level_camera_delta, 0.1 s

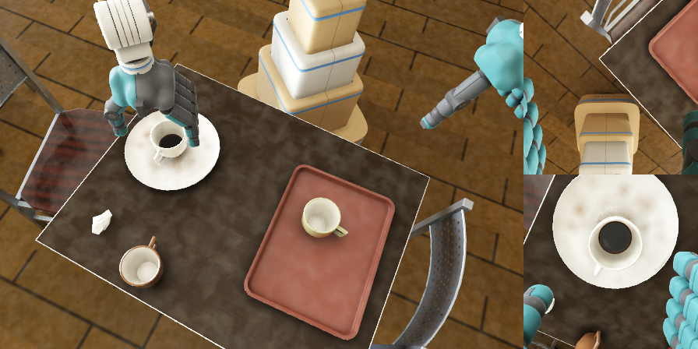R -195 722 457, 1 100 -8, 99 0 11, 132, tips 0 -80 180, 43 78 184, 14 78 184, -14 78 184, -43 78 184. L 443 600 444, 0 100 0, -93 0 -36, 156, tips 0 97 180, 43 -93 183, 14 -93 183, -14 -93 183, -43 -93 183. Camera 1656, 4 90 43, 100 -5 0

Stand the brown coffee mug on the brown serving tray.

R496473455491510499503t500498500i500501500m500501500r500501500l500501500 L500500499
